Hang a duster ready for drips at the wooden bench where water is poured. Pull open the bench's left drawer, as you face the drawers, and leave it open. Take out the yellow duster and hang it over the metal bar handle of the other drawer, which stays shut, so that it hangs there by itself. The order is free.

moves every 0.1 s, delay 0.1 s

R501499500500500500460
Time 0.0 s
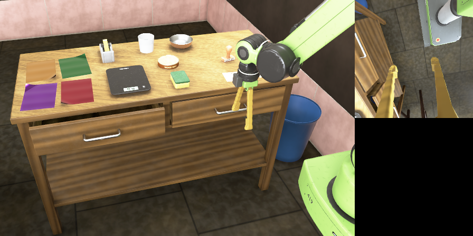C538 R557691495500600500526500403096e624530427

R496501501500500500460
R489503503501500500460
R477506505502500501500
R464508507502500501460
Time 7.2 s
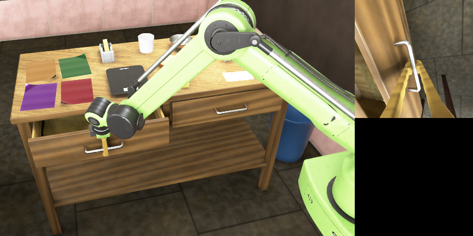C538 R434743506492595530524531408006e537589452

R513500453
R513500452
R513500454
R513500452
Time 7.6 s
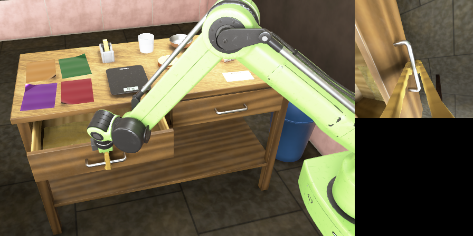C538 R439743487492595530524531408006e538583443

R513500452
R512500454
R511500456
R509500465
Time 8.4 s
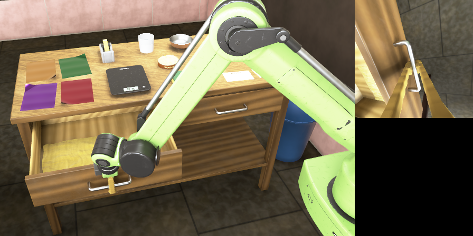C538 R446743461492595530523531408006e539577429

hold
R501499500500500500500
hold
hold
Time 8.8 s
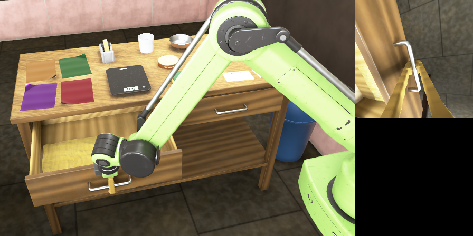C538 R446743461492595530524531408006e539577429

hold
R501499500500500500520
hold
hold
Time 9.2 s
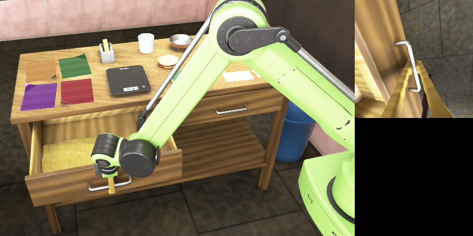C538 R446743461492595530524531408006e539577429

hold
hold
hold
hold
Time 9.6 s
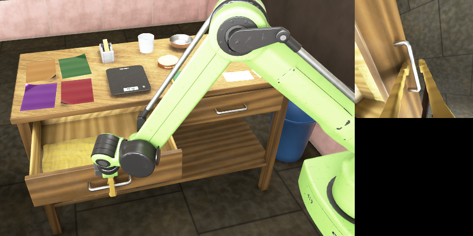C538 R446743461492595530524531408026e539577429

hold
R500491497
R500481494500499500500
R501468493
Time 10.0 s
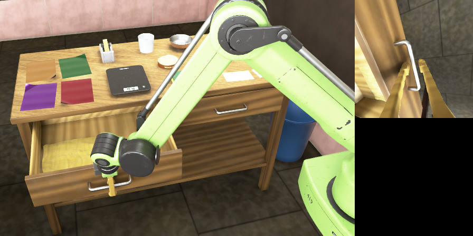C538 R446741460492595530524531408026e539576429

R502458493
R502452495
R500451499499499500514
R494457512496499499500
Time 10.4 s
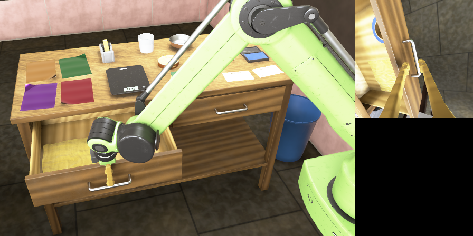C538 R446724457492595530525531408026e548566426

R488465525492500498500
R483480536489500497500
R480491542488500497500
R478500545488500497500
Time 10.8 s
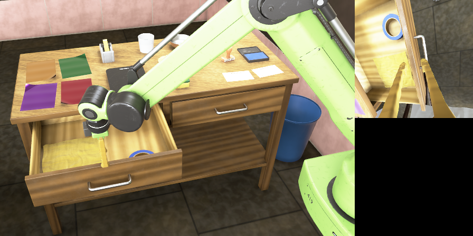C538 R441711468495598518526518405040e554561431

R479505545488500497500
R482518540490500498500
R486530532493500499500
R491538521
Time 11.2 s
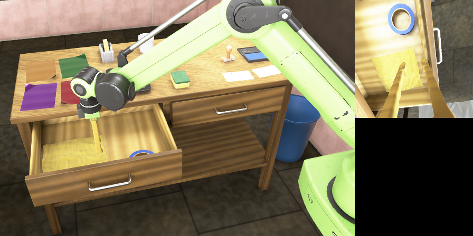C538 R433716486500600502526502403040e547572445

R496540512499500500500
R499533505
R499524503
R500511501
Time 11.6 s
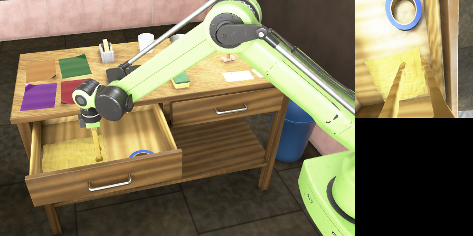C538 R431732490500600500526500403040e540584451

hold
hold
hold
R502507501
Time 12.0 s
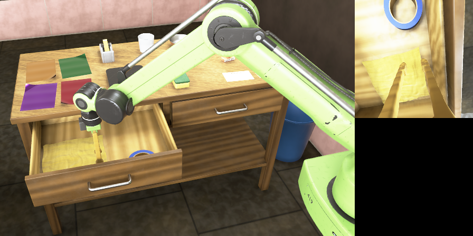C538 R431734490500600500526500403040e538586452

R503516501
R504525502
R504527502
R504525502
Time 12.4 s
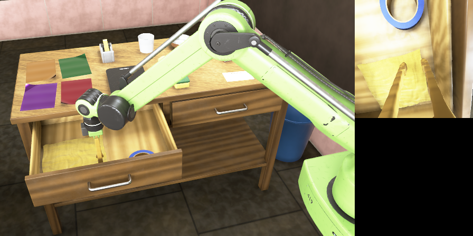C538 R432742491500600500526500403040e537589453

R502519501
R501515501
R500513501500500500460
R501509500
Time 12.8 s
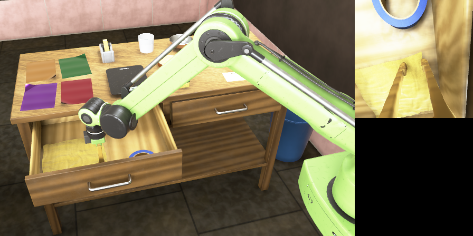C538 R433750491500600500526500403040e534595454

R501504500
hold
R500504501
hold
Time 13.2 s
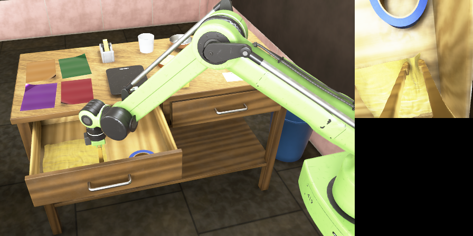C538 R433751491500600500526500403019e533597454

R501502501
R501500501
R501499501
hold
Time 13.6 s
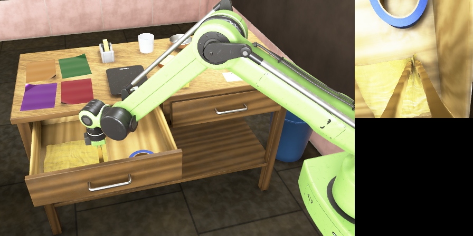C538 R433751491500600500526500403002e533596454

hold
hold
R500490501
R500479501
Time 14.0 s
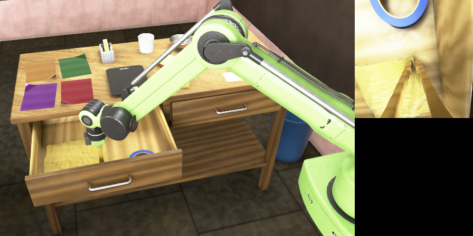C538 R433751491500600500526500403002e533596454

R500465501
R500455502
R501447503
R501444503
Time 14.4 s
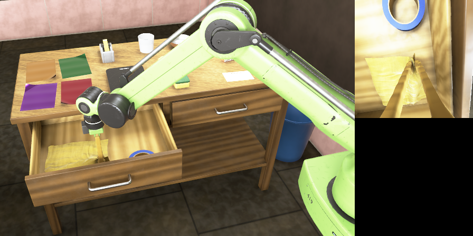C538 R432736492500600500526500403002e537589453

R500443503
R500443503
R500443503
R500443503
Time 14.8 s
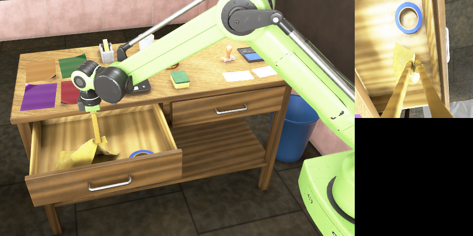C538 R432712493500600500526500403002e546576450

R501443503
R502444504
R506444505
R510445507
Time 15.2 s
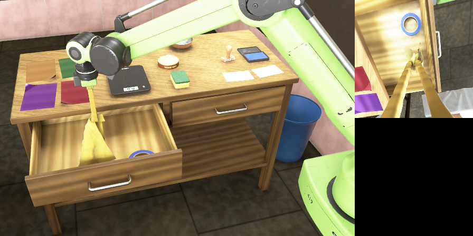C538 R432689494500600500526500403002e554566447

R517448510501500500500
R524451512
R533456515
R539463518
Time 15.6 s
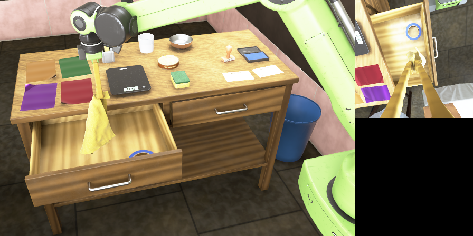C538 R440667498500600501526500403002e564557445

R544473520
R548480521
R552487522
R552494522
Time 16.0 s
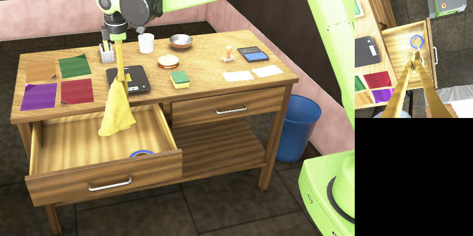C538 R459657506499600500526501403002e579547444

R553498522
R553500522
R553501521
R553502521
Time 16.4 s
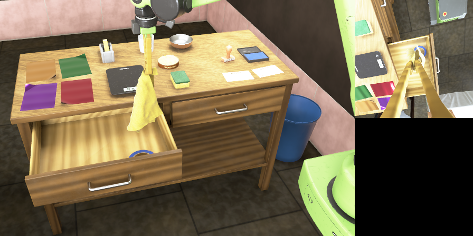C538 R480657515499600500526501403002e592540443

R553502522
R553502522
R554501522
R554501521
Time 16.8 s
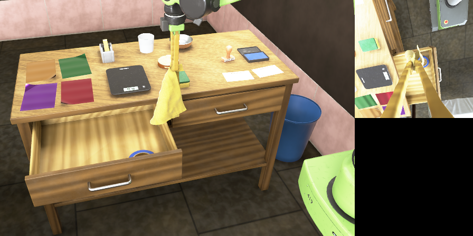C538 R502658523499600500526501403002e604536441

R553502522
R553502522
R553502522
R553502521
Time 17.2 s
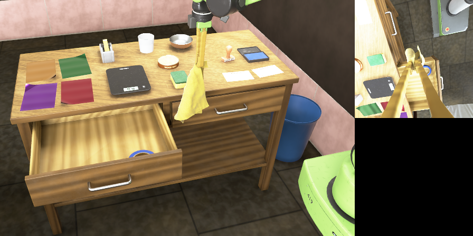C538 R524659532499600500526501403002e613534439

R552502521
R553502522
R553502523
R551503524
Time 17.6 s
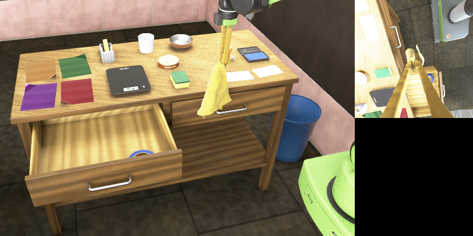C538 R546660541499600500526501403002e620532438

R546505529
R541507534
R531508537
R521509536
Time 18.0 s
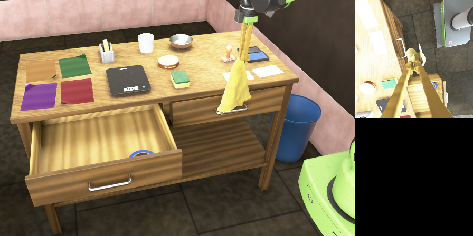C538 R565662553499600500526501403002e623532441

R512511536
R507512537
R503512537
R499511536
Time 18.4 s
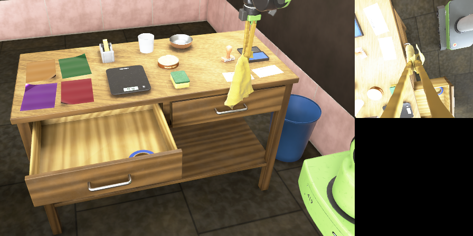C538 R569667568500600500526500403002e620536453

R498510531
R498508524
R499504513
hold
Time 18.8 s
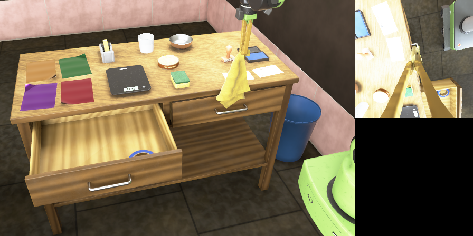C538 R569671579500600500526500403002e617541465

hold
hold
hold
hold
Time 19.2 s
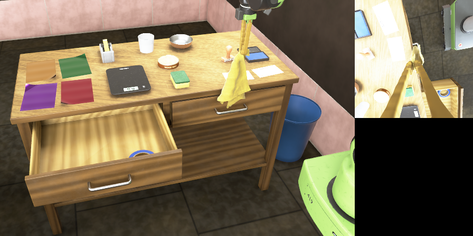C538 R568671580500600501526501403002e617541465

hold
hold
hold
hold
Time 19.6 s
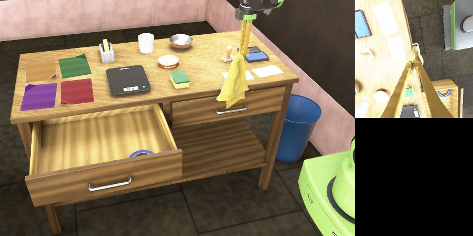C538 R568671580500600501526501403002e617541465

hold
hold
hold
hold
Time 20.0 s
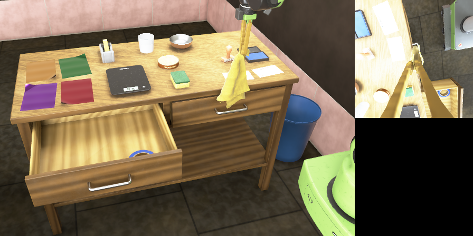C538 R568671580500600501526501403002e617541465

hold
hold
hold
hold
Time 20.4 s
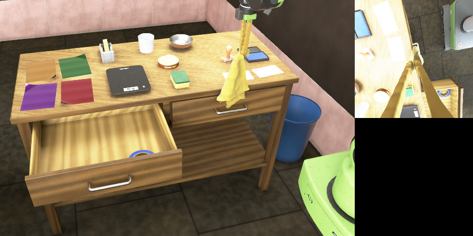C538 R568671580500600501526501403002e617541465

R500509503499500500500
R499518506
R499525508
R500525507
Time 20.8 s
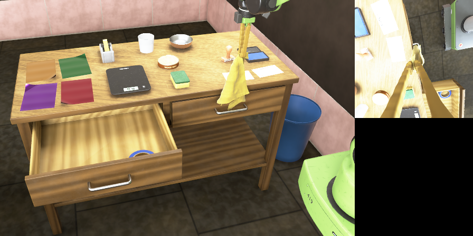C538 R568676581500600500526500403002e616543468

R502526507
R504526507
R506526504
R506527502
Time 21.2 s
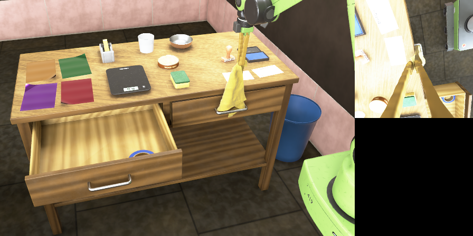C538 R569687584500600500526500403002e614547475

R505527497
R505527493
R505527490
R505526488
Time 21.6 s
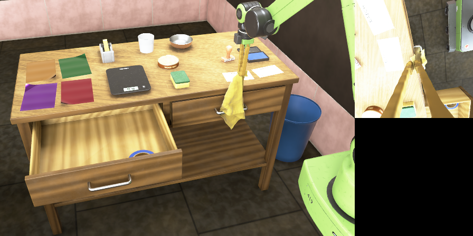C538 R571699582500600500526500403002e612551480

R504526488
R504526486
R506524482
R507520478
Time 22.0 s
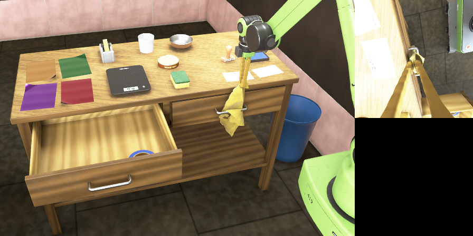C538 R572710576500600500526500403002e611553484

R509516473
R510513469
R511513467
R510517469
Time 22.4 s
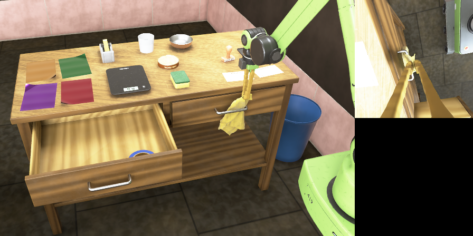C538 R575717564500600501526501403002e610553483

R509522472
R508525476
R507524481
R505520486
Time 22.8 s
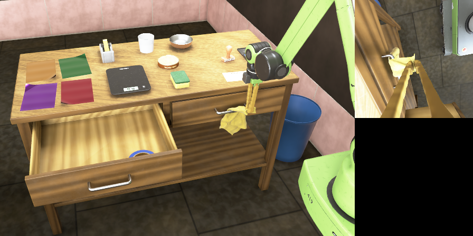C538 R578726553500600501526501403002e609553484

R503511493
hold
hold
hold
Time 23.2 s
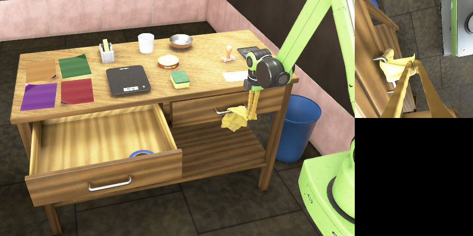C538 R579730550500600500526500403002e608556487

hold
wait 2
R500501501
hold
R501500500
